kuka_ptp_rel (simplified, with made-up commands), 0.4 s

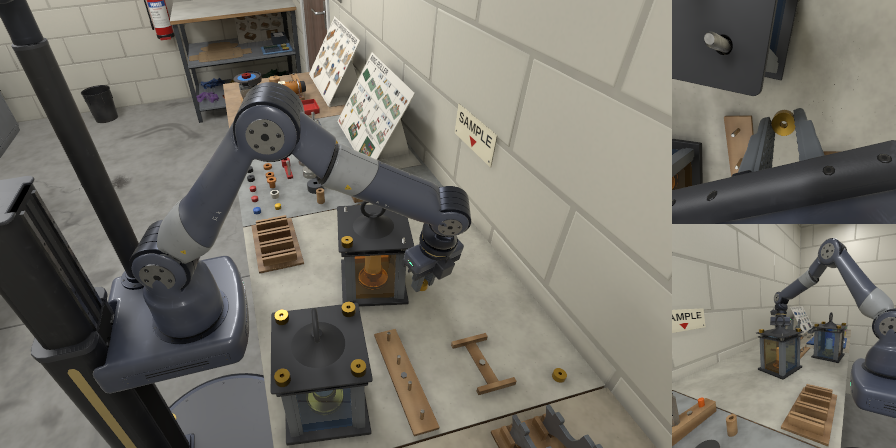R joints 16 46 70 11 70 -126, 557 -103 968, -5 20 -98, 96 26 0, 24. Torso joints 535. Base. Camera 257 -685 1652, 16 76 -63, 97 -24 -5

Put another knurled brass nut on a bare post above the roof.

PTP_REL {A1 -2.82, A2 -5.44, A3 -8.09, A4 -3.59, A5 16.45, A6 -17.34}
GRIP(0.9)
